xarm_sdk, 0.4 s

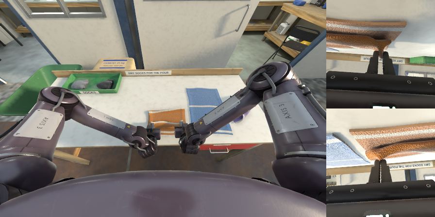R 447 -117 874, 83 2 -56, -2 100 0, 2. L 435 72 873, 83 2 -56, -2 100 0, 9. Base. Head 0 54. Camera 128 0 1484, 58 0 -81, 0 -100 0
right.set_servo_cartesian([447.1, -117.5, 873.6, 179.8, 56.3, -179.0])
right.set_gripper_position(19)
left.set_servo_cartesian([435.3, 71.7, 873.4, 179.6, 56.2, -179.1])
left.set_gripper_position(69)
base.move(0.0, 0.0, 0.0)
head.move(-0.1, 54.3)

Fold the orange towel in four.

right.set_servo_cartesian([447.0, -117.5, 873.6, 180.0, 56.3, -178.8])
right.set_gripper_position(173)
left.set_servo_cartesian([435.3, 71.7, 872.8, 179.4, 56.3, -179.2])
left.set_gripper_position(172)
